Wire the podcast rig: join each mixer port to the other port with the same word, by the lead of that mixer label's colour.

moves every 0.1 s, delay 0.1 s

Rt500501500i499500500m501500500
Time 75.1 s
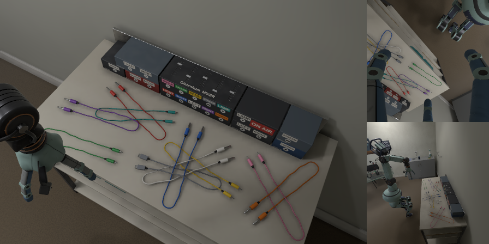C559 R427677323500600500401500516142t500418647i571541647m429541647e369607259

Rt500512500i490494500m510494500
R500499500
Rt500510499i491495499m509495499
Rt500507499i491495499m509495499
Rt500506500i490495500m510495500
Rt500505500i490494500m510494500
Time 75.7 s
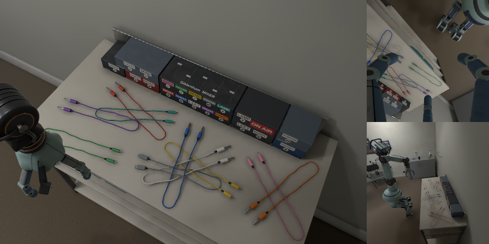C559 R427676323500600500401500516118t500432646i558533647m442533647e369607259

Rt500506500i489494500m511494500
Rt500507500i490494500m510494500 B501499499
Rt500508500i490494500m510494500 B503495496
Rt500508500i490494500m510494500 B506490491
Rt500509500i490494500m510494500 B509484485
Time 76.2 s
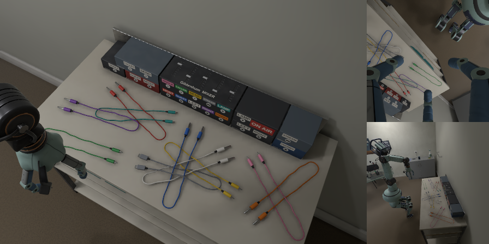C559 R428676323500600500401500516088t500443647i542525647m458525647e370607260

Rt500509500i490494500m510494500 B512479480
Rt500511500i490494500m510494500 B514475477
Rt500512500i490494500m510494500 B516472474
Rt500512500i489494500m511494500 B518468471
Rt500512500i490494500m510494500 B520465468
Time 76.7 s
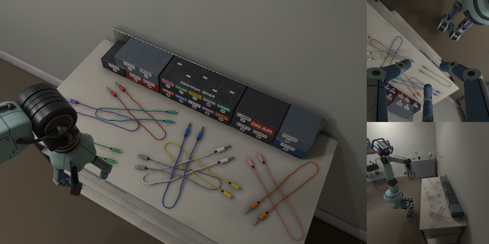C559 R446676323500600500403500524054t500458647i528516647m472516647e383607265

Rt500512500i495497500m505497500 B520464466
Rt500512500i496497500m504497500 B520464465
Rt500504500i498499499m502499499 B521463465
Rt500507497i487492494m513492494 B521463466
Rt500505500i499500500m501500500 B520465468
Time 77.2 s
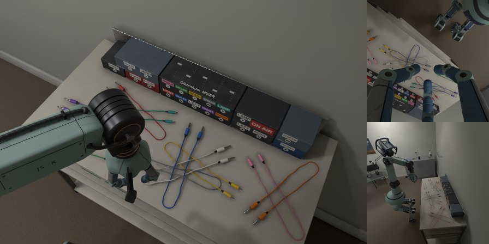C559 R475676320500600500407500536028t500475647i518510647m482510647e405607271

Rt500508497i492496496m508496496 B518468470
Rt500514494i485492491m515492491 B517470472
Rt500499501i504502502m496502502 B515474476
B512478480
B509483484
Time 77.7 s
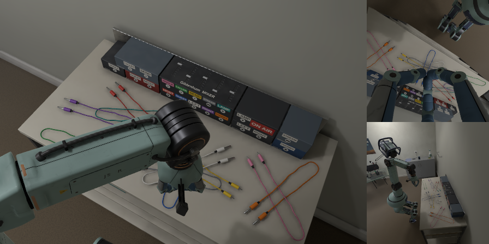C559 R500676315500600500411500546002t500487642i507503641m493503641e425607273

B507488489
B504494494
hold
hold
hold
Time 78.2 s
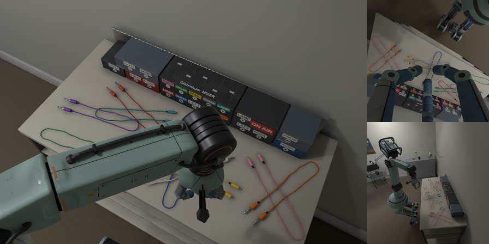C559 R509677313500600500413500549023t500480646i517509646m483509646e432607274

hold
hold
hold
hold
R500496500e500496499
R500488500e500489499
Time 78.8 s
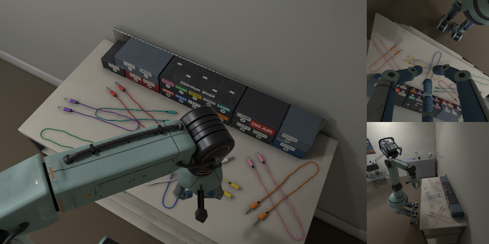C559 R508676313500600500413500549023t500480646i517509646m483509646e432607274

R500480500e500482498
R500475500e500479498
R500474501e500479499
R501477501e501480499
R501480500e501480499
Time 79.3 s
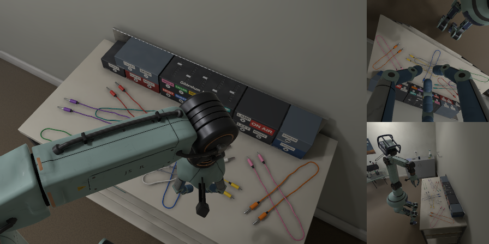C559 R508665313500600500413500549023t500480646i517509646m483509646e432598273

R500481500e500480499
R500484500e500480499
R500491500e501483500
hold
hold
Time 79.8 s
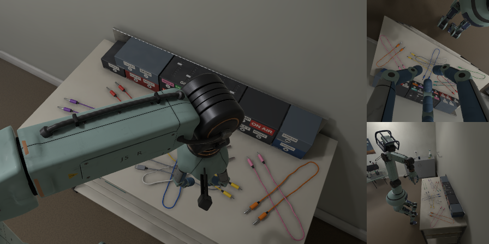C559 R508656313500600500413500549023t500480646i517509646m483509646e432587273

hold
hold
hold
R500500501
R501502504501502500500
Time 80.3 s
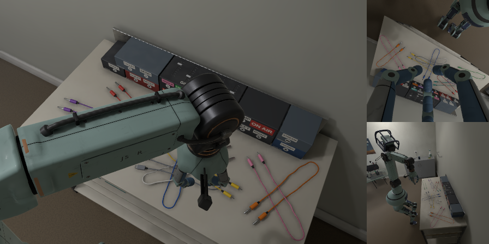C559 R508656313500600500413500549023t500480646i517509646m483509646e432587273

R503507509502504499500
R505513516503506498500
R507518524504509498500
R508522530505513498500
R507527537507516497500
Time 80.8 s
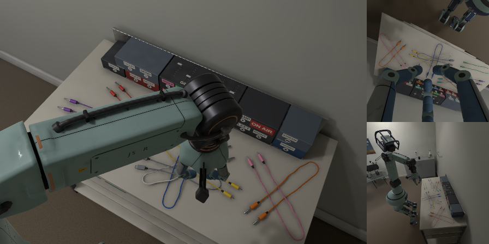C559 R510662320502600504418500557023t500480646i517509646m483509646e435587274

R505531543508518497500
R502535549510520498500
R498538554512523500500
R494541557514526501500
R488542559515528502500
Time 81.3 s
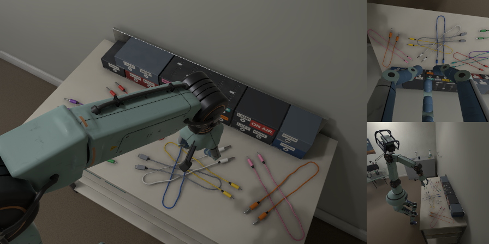C559 R512679344508598517443491582023t500480646i517509646m483509646e444589281

R482544560516529504500
R475544559517530506500
R470544557517531508500
R465542553518531509500
R460541549519531511500
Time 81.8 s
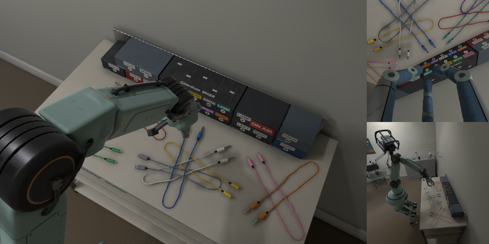C559 R501702376515592537495463593023t500480646i517510646m483509646e451595296

R457538542519530512500
R455535536518529513500
R453531531518527514500
R452527526518525514500
R452524521517523515500
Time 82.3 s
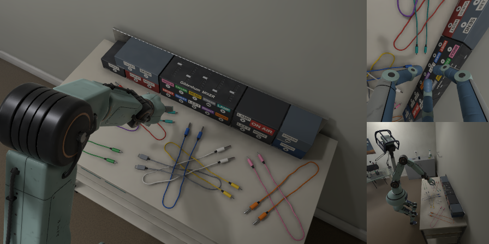C559 R478723398520581555552443564023t500480646i517510646m483509646e450604313

R457521515516521514500
R460518509515518513500
R465514505514515512500
R469512503513513512500
R474510501511511511500
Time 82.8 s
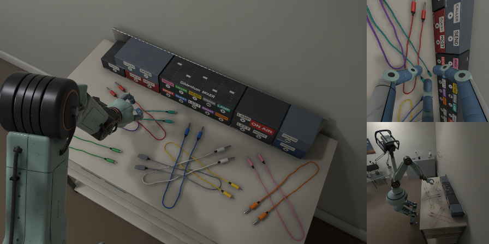C559 R456733405524569568583449522023t500480646i517510646m483509646e441612326

R479508500509508508500
R484505499507506506500
R489503499504504504500
R494501500502502503500
hold
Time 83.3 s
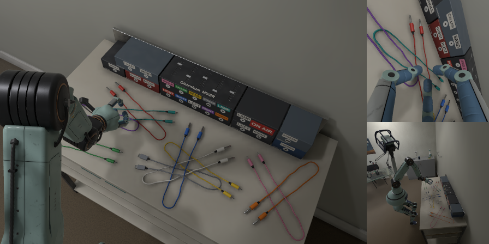C559 R445737405525562574591460503023t500480646i517510646m483509646e435617331

hold
hold
Rt500499500i501501500m499501500
R500501502501497500500
R501502506501494500500
R503503510500489500500
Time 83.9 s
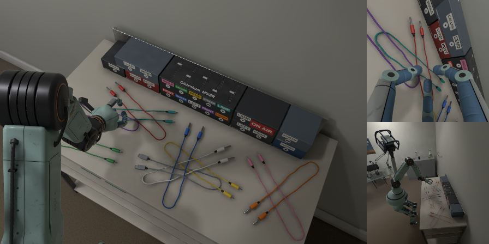C559 R444737406524561575592461503025t500479646i517510646m483510646e436617331

R503503514500485500500
R503504517501482500500
R503505518501481500500
R504505518501481500500
R504504517501481500500
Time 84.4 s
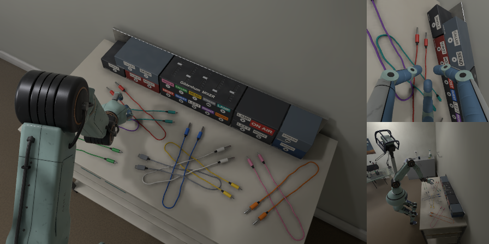C559 R445739414502561579587460528025t500479646i518510646m482510647e444620333

R504504518501481500500
R503505518501480500500
R503505518501480501500
R503505518501480501500
R503505518501481500500
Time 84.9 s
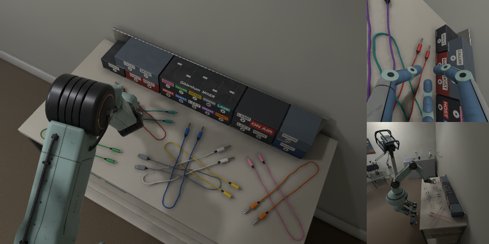C559 R446741424474559576572460556025t500479646i518510646m482510647e454628337

R503505518501481500500
R503505518500481501500
R503505518500480501500
R503505517501480500500
R503506517501481500500
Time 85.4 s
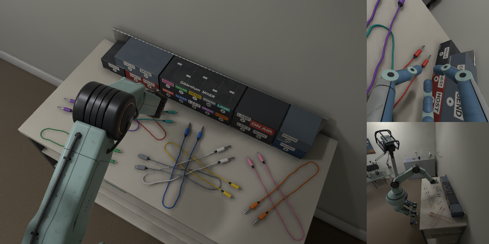C559 R447744434449558563549459577025t500479646i518510646m482510647e461641342

R502510514501484500500
R502514511501487500500
R502513507500492500500
R501510503500497501500
R500506500
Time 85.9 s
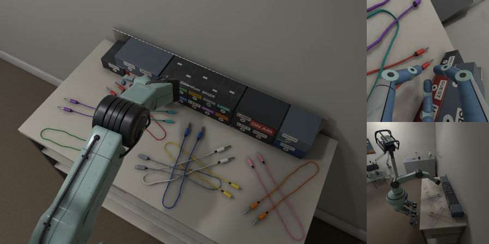C559 R448750440434558547526459587025t500479646i518510646m482510647e465660347

hold
hold
hold
R495502504500503500500i499500500m501500500
R490505509500507500500t500504499i495497498m505497498
